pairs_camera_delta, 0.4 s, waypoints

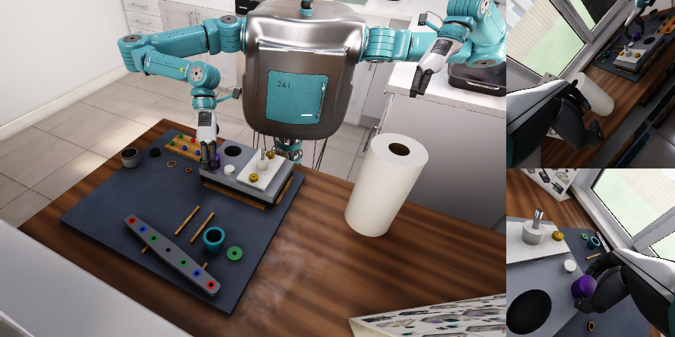R -116 -30 834, 1 74 67, -2 67 -74, 50, tips 15 14 124, 24 79 125, 7 80 125. L 417 -190 758, -2 73 69, 62 -53 58, 12, tips 17 -27 106, 18 -66 108, 7 -43 74. Base. Camera 650, 2 -73 -68

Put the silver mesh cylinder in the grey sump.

R: position x=-42 y=-29 z=-15 rotation rx=+0.4 ry=-1.2 rz=-0.8 grip=+10 thumb thumb_x=+0 thumb_y=-5 thumb_z=+0 index index_x=+0 index_y=+5 index_z=+0 middle middle_x=+0 middle_y=+5 middle_z=+0 | L: grip=+1 thumb thumb_x=+0 thumb_y=+0 thumb_z=+0 index index_x=+1 index_y=+0 index_z=+0 middle middle_x=+0 middle_y=+0 middle_z=+0 | base forward=+0 left=+0 turn_left=+0.0
